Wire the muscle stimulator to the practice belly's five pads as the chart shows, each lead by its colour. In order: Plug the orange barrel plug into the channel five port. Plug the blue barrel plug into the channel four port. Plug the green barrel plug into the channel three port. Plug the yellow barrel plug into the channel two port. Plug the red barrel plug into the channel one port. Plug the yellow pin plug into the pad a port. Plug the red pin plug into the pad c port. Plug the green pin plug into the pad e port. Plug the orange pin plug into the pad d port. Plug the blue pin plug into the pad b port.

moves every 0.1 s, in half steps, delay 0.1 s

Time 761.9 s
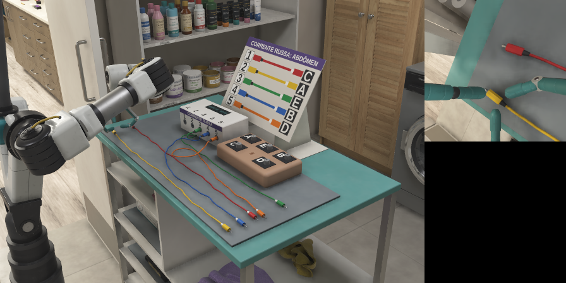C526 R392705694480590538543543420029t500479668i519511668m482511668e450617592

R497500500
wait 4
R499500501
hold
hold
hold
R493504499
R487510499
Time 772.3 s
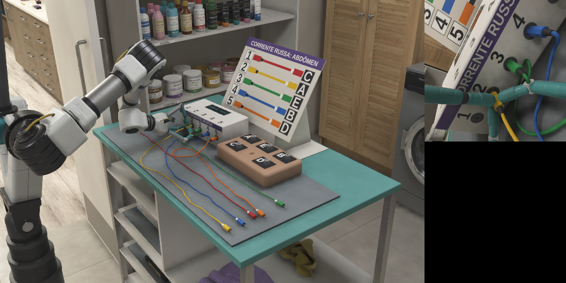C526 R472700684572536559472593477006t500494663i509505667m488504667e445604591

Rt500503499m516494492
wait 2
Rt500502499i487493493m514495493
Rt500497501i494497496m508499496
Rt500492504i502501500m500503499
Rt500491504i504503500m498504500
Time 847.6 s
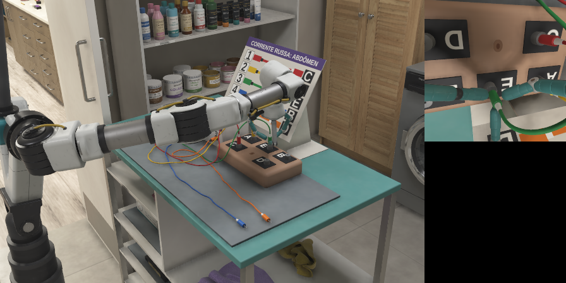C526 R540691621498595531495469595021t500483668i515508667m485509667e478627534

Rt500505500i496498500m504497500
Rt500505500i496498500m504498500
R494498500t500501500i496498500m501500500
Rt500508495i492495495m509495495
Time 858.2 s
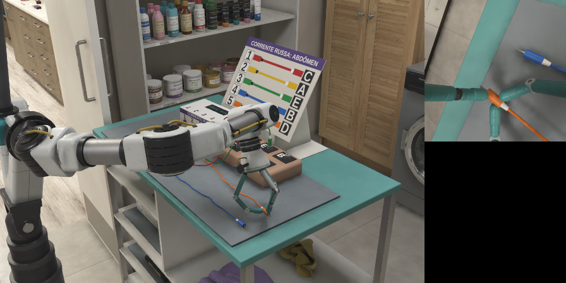C526 R530706536520591463457542580014t500483667i511506667m490505667e469623488

R500466520516506504500t500509495m512494493
R501452535525510506500
R504446555534512508500
R506448571540514511500
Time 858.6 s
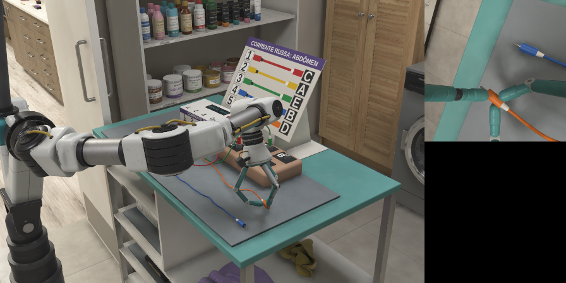C526 R530702540516594471459533585014t500484666i511506666m490505666e469623487

R507456581542514511500
R508460585545516511500
R508462588545516511500
R508462588545516511500e510504516
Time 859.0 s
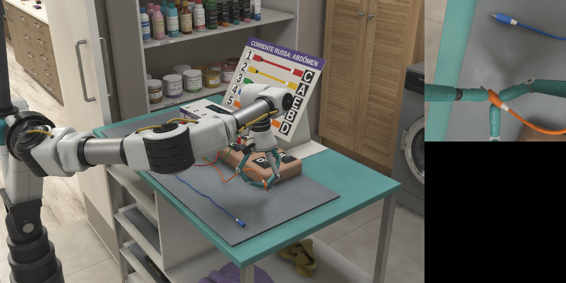C526 R532694557507600497466506594014t500484666i511506666m490505666e470623489

R507462589545516511500e507506516
R507462589545516511500e508510514
R507462589545516511500e508518514
R506468588545514511500e511524514
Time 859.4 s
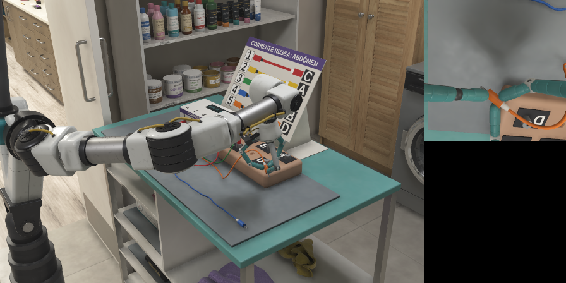C526 R533689571502598518474483595014t500484666i511505666m491505666e471623491

R507466589545514511500e508526511
R504468586545516511500e510528510
R506470585545516511500e508536506
R506478579542516511500e506538503
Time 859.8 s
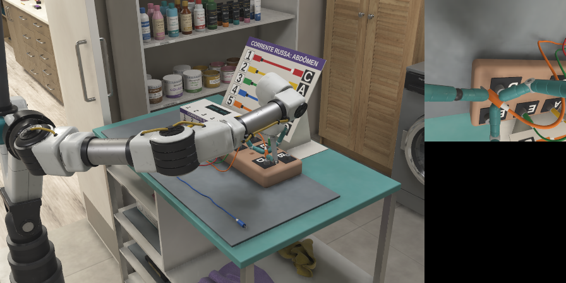C526 R534684587497591542484458590014t500484666i511505666m491505666e472626493

R503494562540514508500
R501510544534512508500
R497524523525508506500
R497530511516504504500
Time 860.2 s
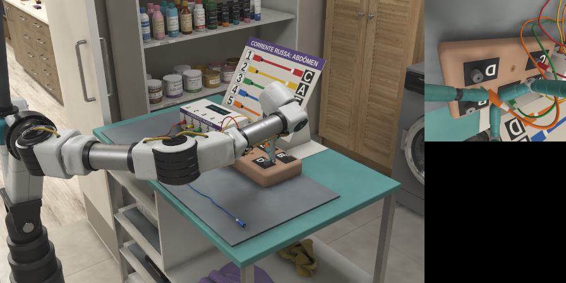C526 R535683599496579561495438579014t500484666i511505666m491505666e473634492

R496524504
R496514501
R497504500503502500500
R497500500
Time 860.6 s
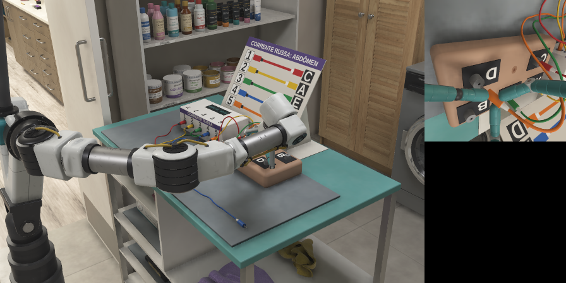C526 R535687600496577564496436577014t500484666i511505666m491505666e472636491

hold
hold
hold
R494500503499498499500
R496502504t500508496i487494493m512495493
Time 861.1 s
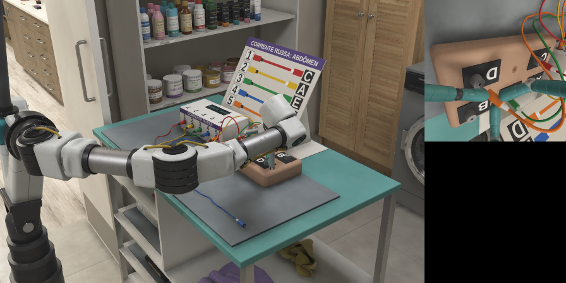C526 R535687599496576565496435576014t500484666i511505666m491505666e472636490

R496502504
R497504503
R496506501
R494508500
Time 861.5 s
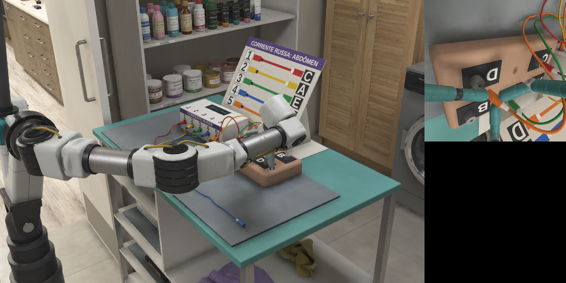C526 R535688600496577564495436576014t500484666i511506666m490505666e472636491

hold
R497502500
hold
hold
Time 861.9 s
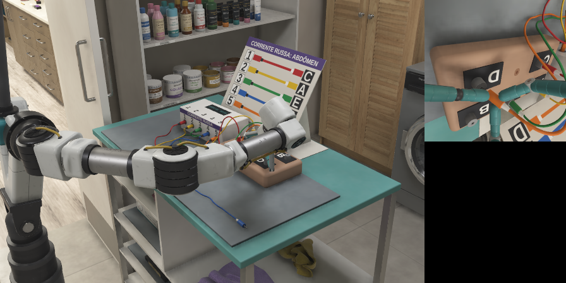C526 R535689600496577564495436576013t500484666i511505666m491505666e472637491

hold
hold
hold
R496500499490500499500t500506498i486495493m512495493
R496500496482500499500
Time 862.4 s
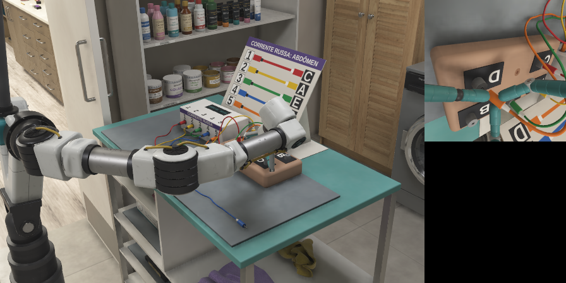C526 R535689600496577564495436576012t500485665i511505666m491505666e472637491

R496500496470500499500
R496500493467500499500
R496500490463500497500
R499500487463500497500
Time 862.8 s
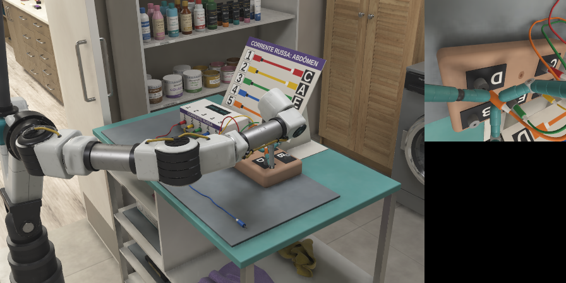C526 R534690599497584554495446584012t500486666i511506666m490506666e474633495

R499500487463500497500m513495493
R499504490466502500500t500502498i489495494m511495494
R500508492476502499500
R499510493
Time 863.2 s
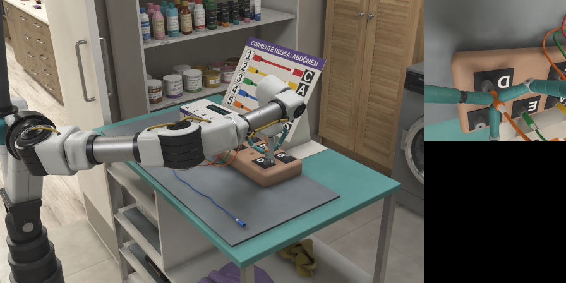C526 R534690596498593536494464593008t500491663i511504666m490504666e476627503

R497510494494500500500
hold
R497500500
R497496500i489497495
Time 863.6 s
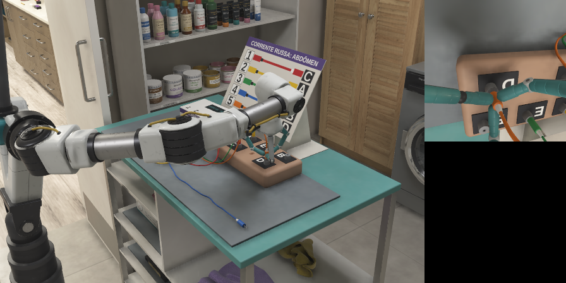C526 R535691595498595530494470595008t500491663i511503665m490504665e476626506

hold
hold
hold
R496498501t500503498i486496493m514495493
R497500503t500509493i479492487m521491487
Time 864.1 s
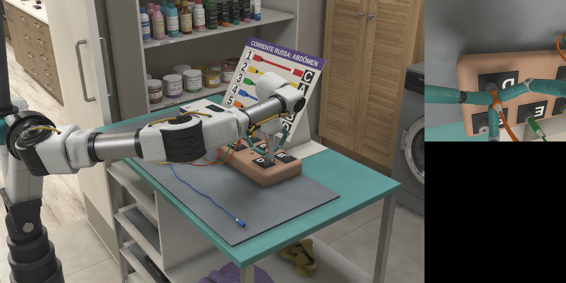C526 R535691595498595530494470595008t500491663i511503665m490503665e476626506

R496504501t500510493i478491486m522490486
R496510499
R496522496t500508495i477491486m523490486
R497534494t500508496
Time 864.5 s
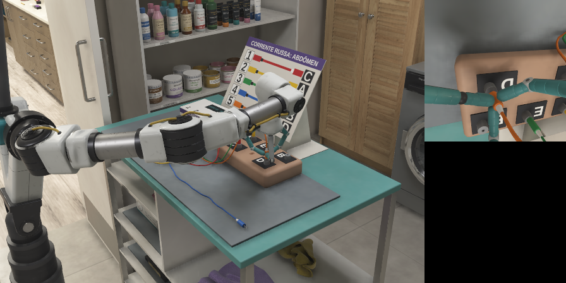C526 R535692595498595531494469595007t500492661i511503665m490504665e476626506

R497534494
Rt500507497
Rt500508496i478489487m522489486
R497516497i478489487
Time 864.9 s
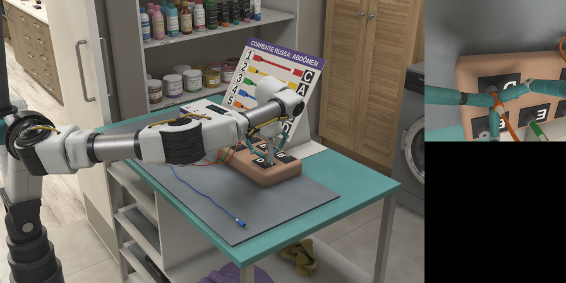C526 R535694595498595531494469595006t500493660i510504665m490505665e476627506

R497506497
R496498499
R496496499
R496496499
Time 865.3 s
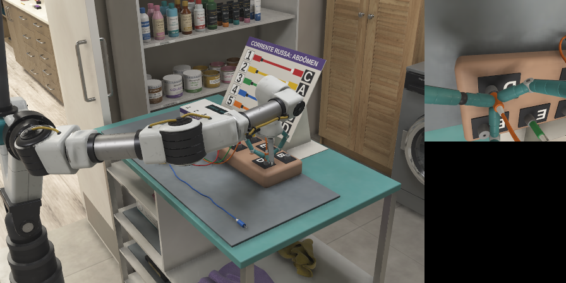C526 R535694595498595530494469595006t500493660i510504665m490504665e476627506

hold
hold
Rt500504498i488494494m512494494
Rt500500499i499500500m501500500
Rt500499500i501500500m499500500
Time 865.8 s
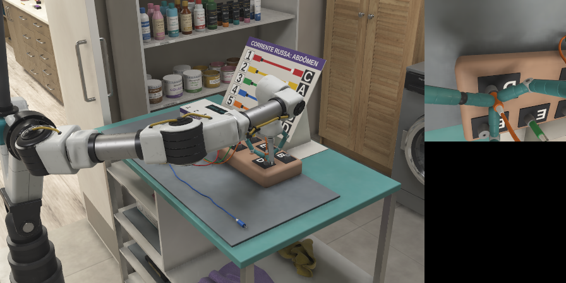C526 R535694595498595530494470595006t500492660i510504666m490504666e476627506

Rt500498500i501501500m499501500
Rt500498500i501501500m499501500
Rt500497500i502501500m499501500
Rt500493503i507505500m493505500
